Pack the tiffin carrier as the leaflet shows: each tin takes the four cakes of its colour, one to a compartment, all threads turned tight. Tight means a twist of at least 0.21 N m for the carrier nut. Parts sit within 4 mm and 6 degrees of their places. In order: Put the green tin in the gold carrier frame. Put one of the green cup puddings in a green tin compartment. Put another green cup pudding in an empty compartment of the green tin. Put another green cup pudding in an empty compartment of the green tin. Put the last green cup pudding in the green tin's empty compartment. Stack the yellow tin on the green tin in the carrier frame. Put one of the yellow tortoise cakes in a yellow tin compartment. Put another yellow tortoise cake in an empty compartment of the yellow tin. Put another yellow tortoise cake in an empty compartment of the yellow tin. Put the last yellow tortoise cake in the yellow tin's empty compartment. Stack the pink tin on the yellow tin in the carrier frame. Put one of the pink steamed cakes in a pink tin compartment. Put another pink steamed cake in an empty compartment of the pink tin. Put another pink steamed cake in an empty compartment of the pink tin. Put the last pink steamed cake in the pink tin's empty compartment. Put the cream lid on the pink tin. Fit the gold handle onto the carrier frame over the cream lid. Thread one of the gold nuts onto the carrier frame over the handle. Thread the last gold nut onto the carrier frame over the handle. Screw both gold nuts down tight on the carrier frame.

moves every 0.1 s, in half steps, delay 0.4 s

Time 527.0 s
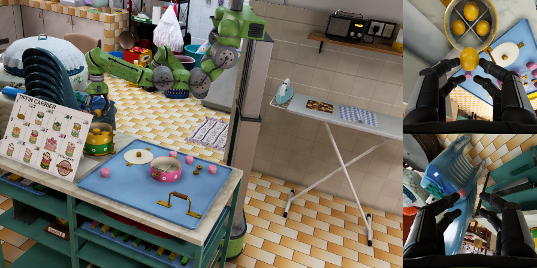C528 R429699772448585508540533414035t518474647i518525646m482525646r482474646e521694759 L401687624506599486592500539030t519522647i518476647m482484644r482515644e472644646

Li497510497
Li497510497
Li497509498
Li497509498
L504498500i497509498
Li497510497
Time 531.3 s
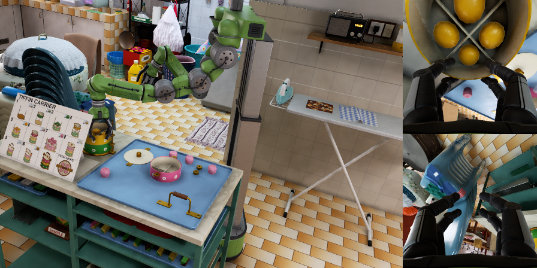C528 R429699772448585508540533414035t518474647i518525646m482525646r482474646e521694759 L402715624505599486592500538055t519534647i518463647m482471646r482531647e475659646

Lt500503500r500507501
Lm500494501
hold
hold
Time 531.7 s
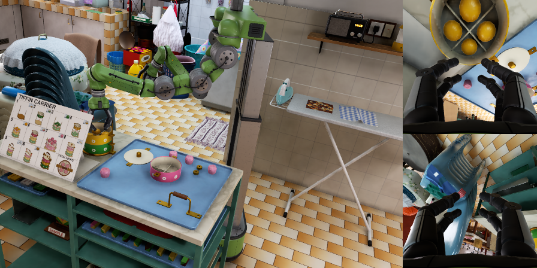C528 R429699772448585508540533414035t518474647i518525646m482525646r482474646e521694759 L402704624505599486592500538038t519527646i518473646m482477646r482523645e474655646

hold
L502484501t500506500i500493500m500494500r500506500
L502466501t500512500i500488500m500488500r500512500
Re499500502 L503438499t500516500i500484500m500484500r500516500e494462499
Re498500499 L507416499t500517500i500482500m500482500r500518500e493446497
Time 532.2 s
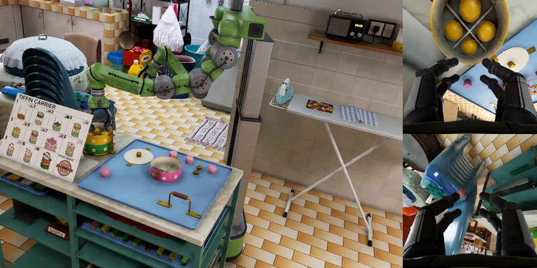C528 R429699772448585508540533414035t518474647i518525646m482525646r482474646e521694759 L402704624506599486592500539043t519530646i518471646m482471647r482530646e473655646

Re498500499 L511394496500502500500t500517500i500482500m500482500r500518500e493430495
Re498500499 L518386488501506498500t500517500i500482500m500482500r500518500e501414492
Re498500499 L538398469503516499500t500514501i500482500m500482500r500518500e526416485
Re497500501 L562422449503526499500t500516500i500482499m500482499r500518499e549438478
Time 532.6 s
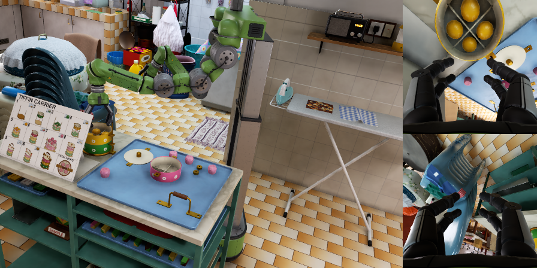C528 R429699772448585508540533414035t518474647i518525646m482525646r482474646e521694759 L402697624506599486592500539065t519541646i518460647m482460647r482540647e473651646

L583456432503534499500t500517496i500483496m500482496r500517496e566476474
L594484421503540499500t500515493i500483492m500483492r500517492
L597502418505542498500t500514492i500487492m500487492r500513492
L595514419505542498500t500510494
